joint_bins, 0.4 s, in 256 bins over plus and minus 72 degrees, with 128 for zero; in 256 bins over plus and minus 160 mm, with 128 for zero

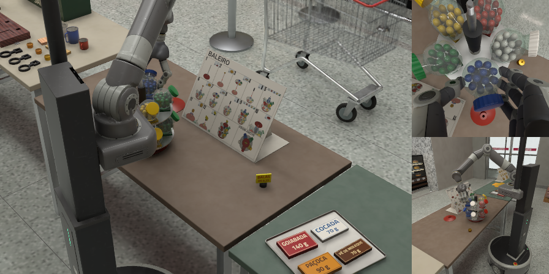R joints -31 47 29 89 -36 80 -85, 358 433 237, -30 -17 -94, -57 82 4, 67, tips 0 -44 175, 30 46 178, 0 46 178, -30 30 176. Torso joints 892. Base. Camera -460 -1587 1493, 38 72 -58, 88 -47 -1

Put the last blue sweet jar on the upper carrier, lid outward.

129 127 128 132 129 120 132 87 128 128 128 128 128 128 128 128 128 128 128 128 128 128 128 128
